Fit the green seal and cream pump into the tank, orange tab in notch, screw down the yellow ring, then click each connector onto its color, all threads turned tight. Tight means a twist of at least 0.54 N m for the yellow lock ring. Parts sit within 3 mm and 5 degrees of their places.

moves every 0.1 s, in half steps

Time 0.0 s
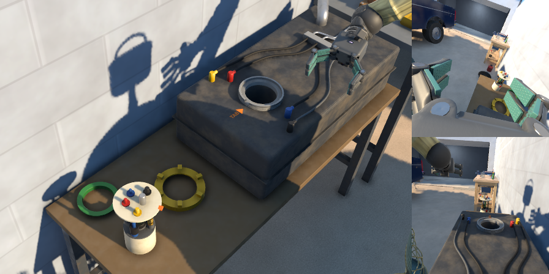C547 R590718506446529421417498556112e713625535

hold
B501500503
B503500511
B505500523
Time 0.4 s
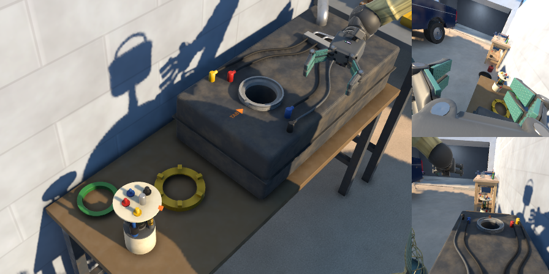C547 R588718505447529420416498555112e711625536

R496502499 B508500534
B511500545
R496500499 B513501553
B515501561
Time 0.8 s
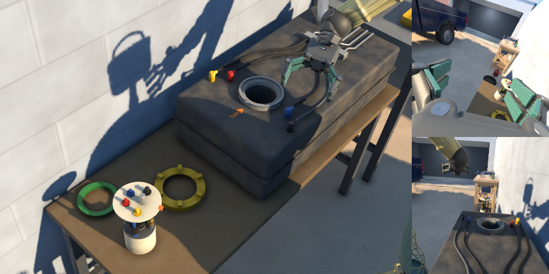C547 R571718494459529413409498542112e691625543

B517501567
B518501572
B519501576
R499500498 B519501578
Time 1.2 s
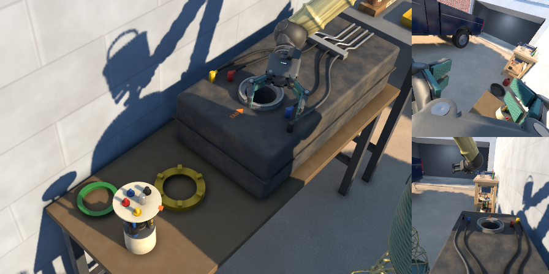C547 R552718477477529407403498523112e656625548

B519501577
B519501576
B518501572
B516501566
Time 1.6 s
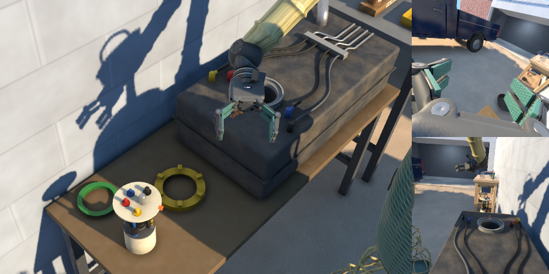C547 R532718449501529404400498498112e620625545

B515501559
B513501551
B510501541
R501500502 B508501531
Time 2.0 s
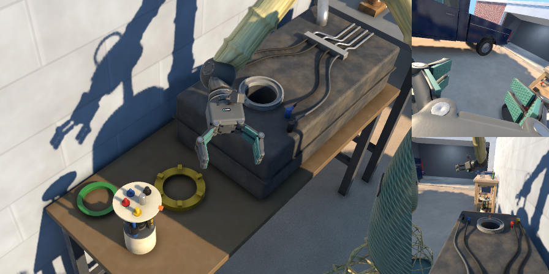C547 R524718431515529406401498483112e595625538

B505500519
B502500508
R503498503
hold
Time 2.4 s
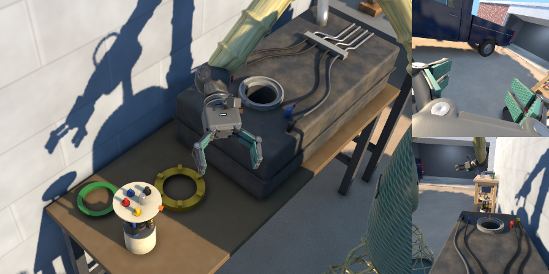C547 R523718429518529406402498481112e589625536

hold
hold
hold
R496500499499502502500
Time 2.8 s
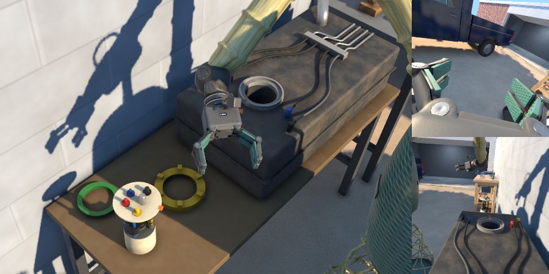C547 R523718429517529406402498481112e590625536

R487500496501504504500
R475502494501508504500
R463504491502510507500
R453504490501514511500
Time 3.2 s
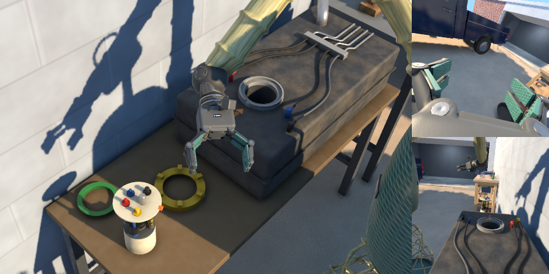C547 R517718427510530405401493487112e588626536

R443502489502518513500e490518512
R433502493504522514500
R425502494504524516500
R416502496503526518500
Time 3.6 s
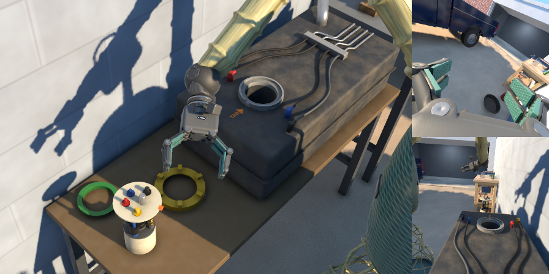C547 R501719426491532406402482503112e586630538

R410504500506530516500
R405504509508534515500e485526516
R402502514510536516500e484530518
R398504521512536514500e482532518
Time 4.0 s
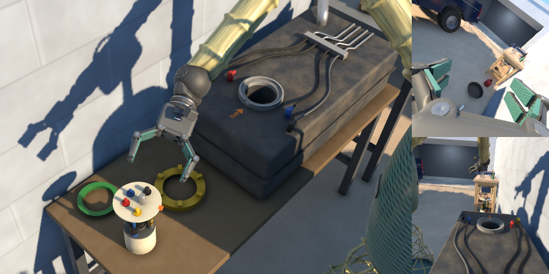C547 R480720428465536413408470525112e582635540

R400506528514536510500e482534518
R402508535516538509500e482536518
R408512543517540507500e482538518
R414512551518540503500e482540520
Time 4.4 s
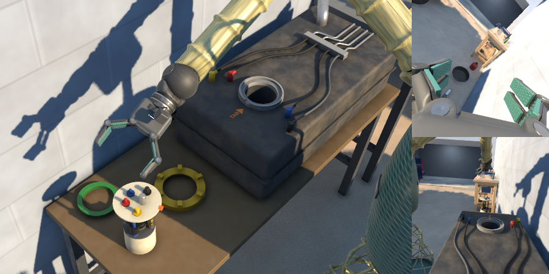C547 R459722436441542431419461545112e577642542

R422518558521538500500
R432522561522536496500e482546524
R440524568521534492500e482544518
R453524567520532487500e484544518
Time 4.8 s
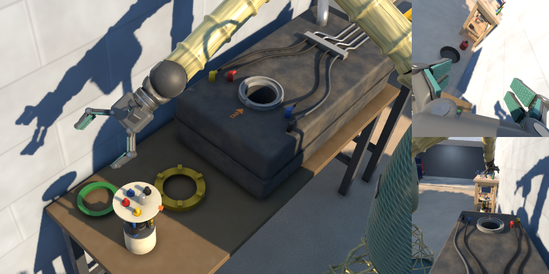C547 R446726448430553452430457556112e573650545

R463528568519530485500e484544518
R473532569520528483500e483540514
R483534564521524479500e485534508
R493532557519520479500e486532506
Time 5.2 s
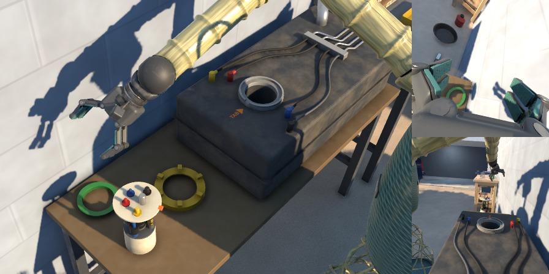C547 R440734464431569478436457564112e570659548

R502530551515518477500e488530507
R508530548515516477500e490528505
R510526545513514477500e491524503
R514524538511510478500e491524503
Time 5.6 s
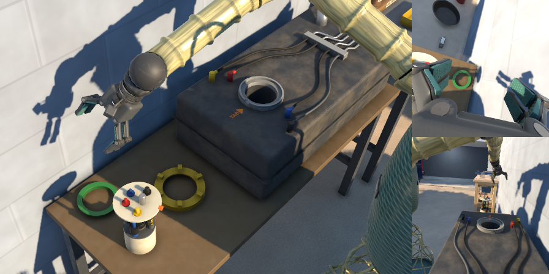C547 R441740474441580491437461567112e568665550

R516518532510508480500e493520504
R517518526508506481500e493518502
R515514521505504483500e494514500
R512510516506504487500e496512501
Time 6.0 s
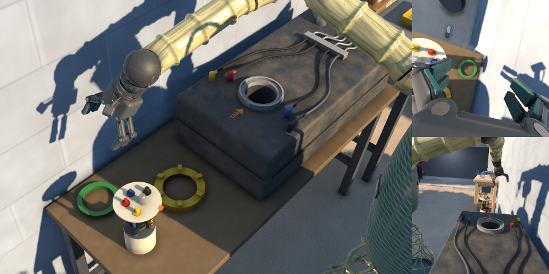C547 R445744480453588498434466568112e567670551

R511506512505504491500e496510501
R508506509502502492500
hold
hold
